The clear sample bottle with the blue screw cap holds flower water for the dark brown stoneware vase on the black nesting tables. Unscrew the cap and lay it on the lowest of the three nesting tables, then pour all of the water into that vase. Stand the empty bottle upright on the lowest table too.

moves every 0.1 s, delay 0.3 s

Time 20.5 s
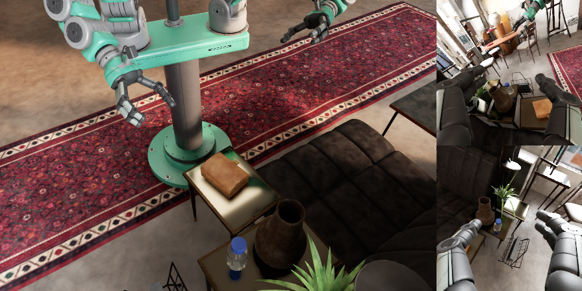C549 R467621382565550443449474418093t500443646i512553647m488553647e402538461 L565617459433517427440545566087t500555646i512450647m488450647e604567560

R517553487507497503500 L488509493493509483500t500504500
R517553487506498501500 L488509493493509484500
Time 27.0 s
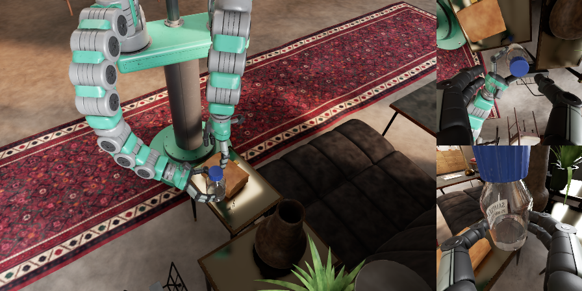C549 R500720394593531479478500403061t500459645i512537646m488538646e420637412 L502682401491599493539497408086t500553646i512449647m488449647e516570452

L498502498
R499499500500499500500
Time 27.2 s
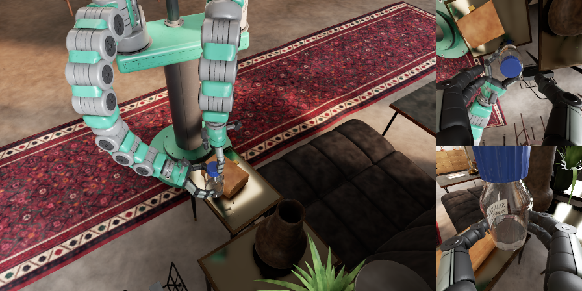C549 R498720398593531481481500402061t500459645i512537646m488538646e418637412 L500686399498600499530500404086t500553646i512449647m488449647e510574449

hold
hold
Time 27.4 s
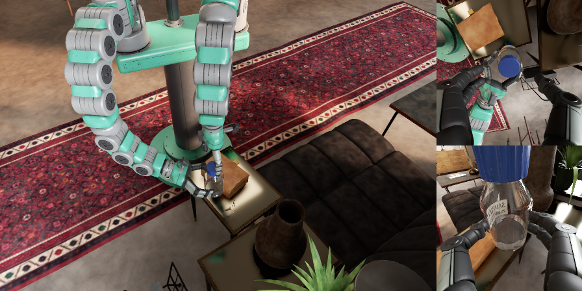C549 R498720398593531482481500402061t500459645i512537646m488538646e418637412 L500686398500600500527500404086t500553646i512449647m488449647e506576447

L501505500t500495500i500502500m500502500
L501512500t500489500i500508500m500508500
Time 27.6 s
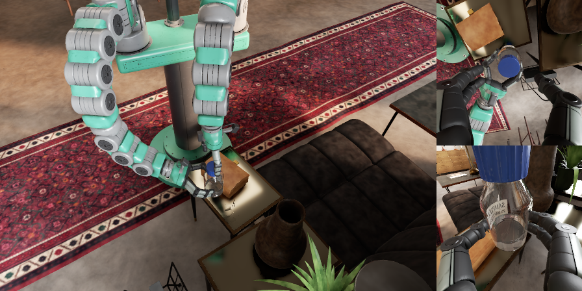C549 R498720398593531482482500402061t500459645i512537646m488538646e417637412 L500686398500600500527500404086t500553646i512449647m488449647e506576447

L501519500t500487500i500512500m500512500
L501523500t500491500i500512500m500512500
